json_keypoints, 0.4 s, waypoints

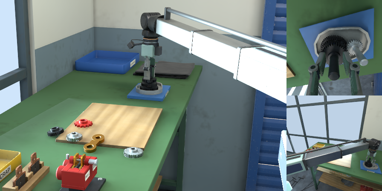R 637 -732 907, 0 0 -100, -21 -98 -1, 38. Base. Camera 283 982 1350, 21 -93 -29, -97 -22 2
{"arm": {"points": [636.0, -732.7, 1026.9, 642.6, -703.7, 907.1, 630.6, -760.6, 906.8]}, "base": [0.0, 0.0, 0.000]}

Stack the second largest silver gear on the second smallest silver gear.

{"arm": {"points": [636.7, -728.2, 1078.9, 643.2, -699.2, 959.0, 631.2, -756.0, 958.7]}, "base": [-0.2, 0.0, 0.000]}
